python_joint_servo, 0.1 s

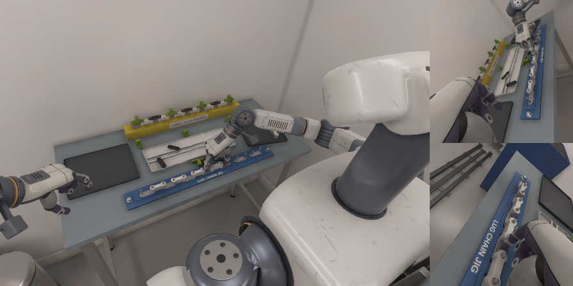R joints 60 34 -68 98 86 -66 -33, 500 -41 32, -1 -1 -100, 4 100 -1, 45, tips 15 5 124, 15 87 125, 7 44 68, -10 42 60, -22 40 55. L joints 80 99 -76 105 137 -64 -63, 420 410 201, 13 -22 -97, -49 84 -26, 34, tips 15 -13 124, 15 -80 125, 7 -43 74, -10 -40 66, -22 -39 60. Torso joints 682. Base. Camera -21 321 712, 62 -41 -67, -49 -87 8
right.servo_j([1.055, 0.601, -1.186, 1.715, 1.504, -1.158, -0.578])
right.gripper.move(0.045)
right.move_thumb(0.015, 0.005, 0.124)
right.move_index(0.015, 0.087, 0.125)
right.move_middle(0.007, 0.044, 0.068)
right.move_ring(-0.010, 0.042, 0.060)
right.move_little(-0.022, 0.040, 0.055)
left.servo_j([1.395, 1.728, -1.328, 1.835, 2.391, -1.125, -1.093])
left.gripper.move(0.034)
left.move_thumb(0.015, -0.013, 0.124)
left.move_index(0.015, -0.080, 0.125)
left.move_middle(0.007, -0.043, 0.074)
left.move_ring(-0.010, -0.040, 0.066)
left.move_little(-0.022, -0.039, 0.060)
torso.move(0.682)
base.move(0.000, 0.000, 0.000)

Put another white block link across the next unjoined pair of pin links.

right.servo_j([1.068, 0.603, -1.179, 1.724, 1.512, -1.172, -0.566])
right.move_thumb(0.015, 0.006, 0.124)
right.move_index(0.015, 0.088, 0.125)
right.move_middle(0.007, 0.044, 0.074)
right.move_ring(-0.010, 0.040, 0.064)
right.move_little(-0.021, 0.039, 0.058)
left.move_thumb(0.014, -0.012, 0.124)
left.move_index(0.015, -0.081, 0.125)
